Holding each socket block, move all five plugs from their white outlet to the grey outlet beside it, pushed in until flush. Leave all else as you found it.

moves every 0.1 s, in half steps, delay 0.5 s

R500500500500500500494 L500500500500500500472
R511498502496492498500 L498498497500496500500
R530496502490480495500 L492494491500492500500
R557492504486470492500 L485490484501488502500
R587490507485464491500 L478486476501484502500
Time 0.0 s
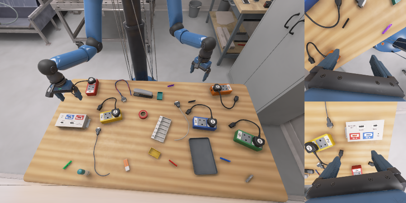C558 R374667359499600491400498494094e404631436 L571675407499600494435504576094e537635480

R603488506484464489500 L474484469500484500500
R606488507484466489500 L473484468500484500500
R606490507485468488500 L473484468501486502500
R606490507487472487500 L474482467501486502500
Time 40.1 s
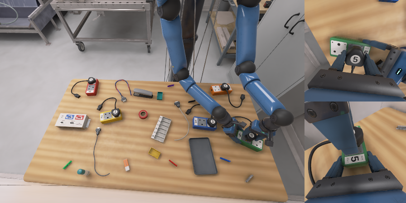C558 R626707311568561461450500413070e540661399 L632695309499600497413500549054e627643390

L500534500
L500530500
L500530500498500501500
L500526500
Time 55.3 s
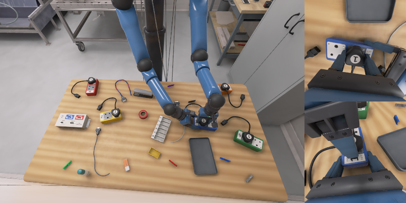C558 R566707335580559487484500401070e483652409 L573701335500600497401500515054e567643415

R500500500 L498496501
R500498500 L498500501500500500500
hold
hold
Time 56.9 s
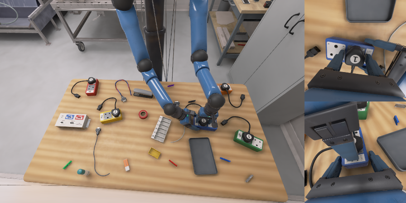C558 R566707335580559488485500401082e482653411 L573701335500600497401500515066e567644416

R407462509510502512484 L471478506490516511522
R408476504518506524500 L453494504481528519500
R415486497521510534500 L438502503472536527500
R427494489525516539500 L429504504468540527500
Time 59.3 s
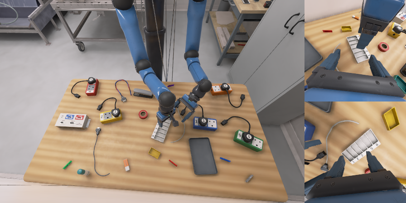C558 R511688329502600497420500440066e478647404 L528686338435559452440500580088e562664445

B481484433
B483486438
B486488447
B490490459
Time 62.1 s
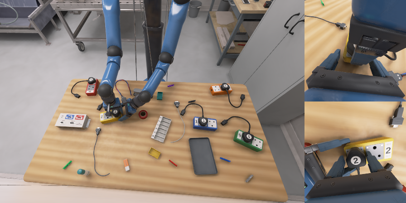C558 R433701352501600497403500477066e432646434 L436705352421559481477500597088e518659434

R502498499500498500490 L500500500500500500490
R503498501500500500490 L500500500500500500490
R501498502
hold
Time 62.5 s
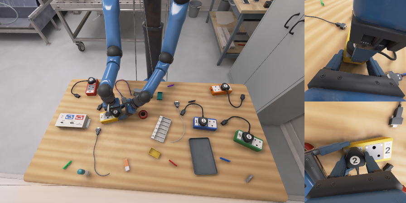C558 R432701352500600497403500477054e432646434 L436705352421559481477500597069e518659434

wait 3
R501496502499500498500 L500508500501500497500
R501494502 L500516500
R501486502499500498500 L501520502501500494500
R501476502 L500522500
R502464499 L500522500
R502456499502498499500
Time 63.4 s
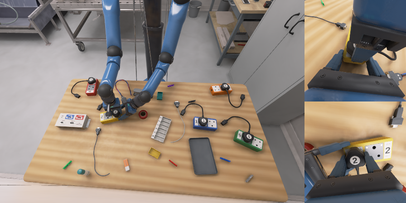C558 R432701352500600496403500477054e432646434 L436705352421559481477500597069e518659434

R502458499 L500518500
R502468499 L500514500501498497500
R495480496502500499500 L500510500
R485488495503500501500 L500506500
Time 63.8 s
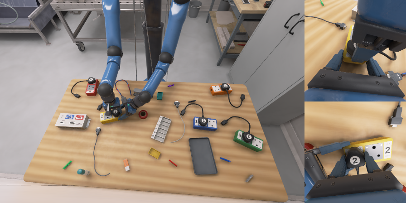C558 R432700352501600495403500478054e432647435 L436705352421559482478500597069e518659433

R463494490 L500504500
R444500486 L500502500500500500500
R441502485
R452506488
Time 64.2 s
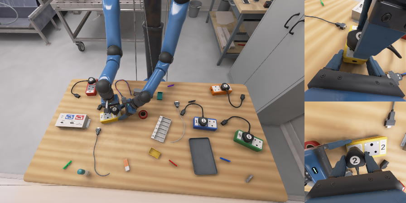C558 R433692353501600495403500477054e432646434 L436705352421559481477500597069e518659433

R472506494
R492504498
hold
hold
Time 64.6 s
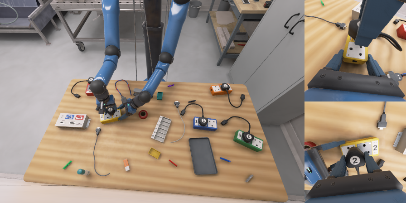C558 R423692350501600496403500477054e427643431 L436705352421559481477500597069e518659434

R500500500
hold
hold
R498502501503502501500
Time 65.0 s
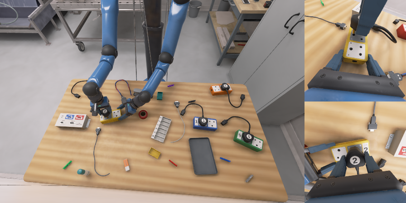C558 R418693349501600496403500477054e426642430 L436705352421559481477500597069e518659434

R497506499 L501504502
R499508498
R500510500
R500516500
R500522500
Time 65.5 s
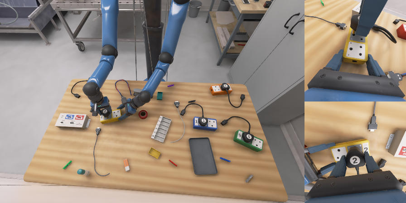C558 R418693349501600497403500477054e426641430 L436705352421559481477500597069e518659434

R500528500
R500532500
R500536500
R500540500 L500504500500500500500
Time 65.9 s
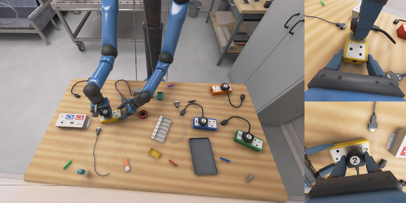C558 R418696349501600497403500478054e426641430 L436705352421559481477500597069e518659434

R500536500
R498532501
hold
R498528501
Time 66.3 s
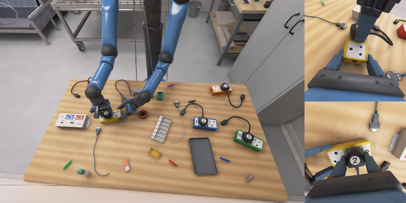C558 R418700349501600497403500477054e426641430 L436705352421559481477500597069e518659433

R498516501
R500504500
R500498500
R500494500
R500496500 L501502502
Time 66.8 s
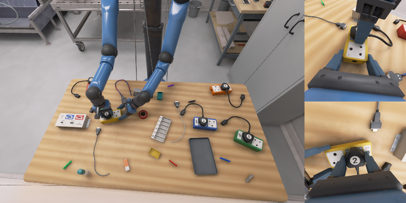C558 R418701349501600497403500477054e426641429 L436705352421559481476500597069e517658433

R500500500 L501500502
hold
hold
R500500500500502500512 L501500502500500500512
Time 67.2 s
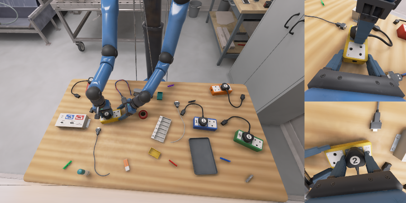C558 R418701349500600497403500477054e426642430 L436705352421559481477500597069e518659434

hold
hold
hold
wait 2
R499496503 L503494501
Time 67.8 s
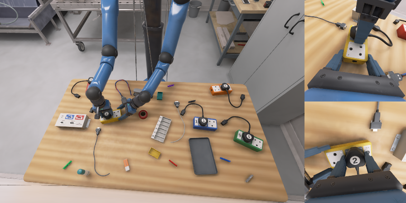C558 R418701349501600497403500477054e426642430 L436705352421559481477500597069e518659434

R499488503 L508484502
R498470508 L520464506
R499444517 L535436511
R499448532492498495500 L533428522505504492500
R497480552479496489500 L517438534511510479500
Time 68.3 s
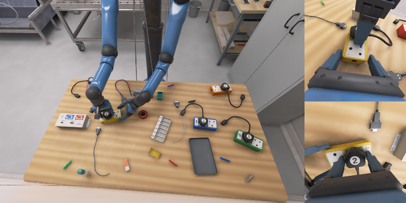C558 R418701349501600497402500478066e426642430 L436705352421559481477500597081e518659434

R497512570470494486522 L498458542515514467484
R501524577464494485500 L486474542517512459500
R505522579463494486500 L481484541515508457500
R510514583461494487500 L480490539514504455500
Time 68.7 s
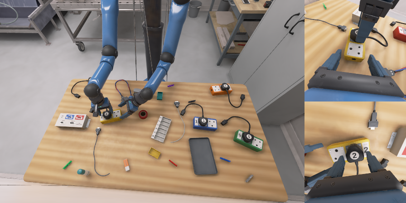C558 R418693351501600496403500478066e425646434 L442695354422560482477500597081e521662438

R516502585461496487500 L480494536511500453500
R520488584460498490500 L479496534508496452500
R525472577459498491500 L480500532506490454500
R527458566459498491500 L482502528503486456500
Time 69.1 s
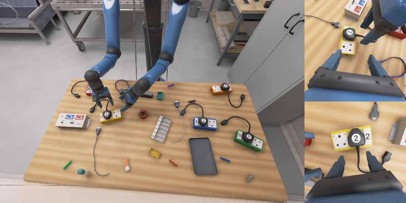C558 R418695367512595473404504473073e426663462 L441687363439579495484494599079e514658433

R526456545464500492500 L488504522499488461500
R522464517473502495500 L493504511497490473500
R515478498485500498500 L499504503498492485500
R508492495
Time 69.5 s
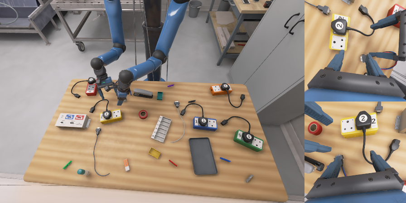C558 R421693385520582446405503470088e432671493 L437686371470595501480493598065e501650430

hold
hold
hold
hold
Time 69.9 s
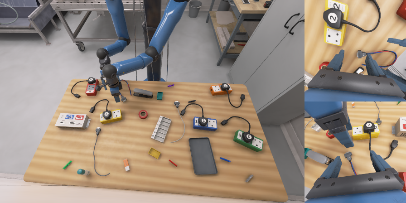C558 R426685393523566428405500469088e436670507 L434687375495600499470500595065e493645430

hold
R500502500 L500500500
hold
hold
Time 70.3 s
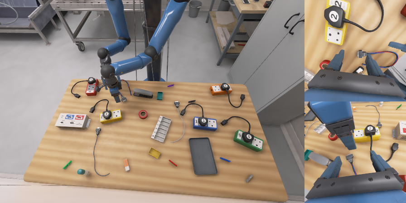C558 R427684392524565428405500469088e436670508 L435687374496600499469500595065e493645430

hold
B500500499
B497496494
B493488485
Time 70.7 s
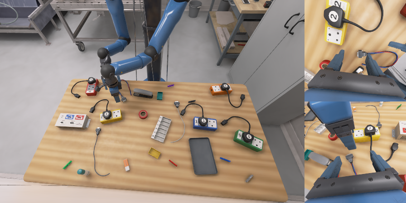C558 R427685392524565428405500469088e436670508 L434687374496600498469500595065e493645430

B488479476
B483473467
R491498508 B480468460
B478465457
B477464456
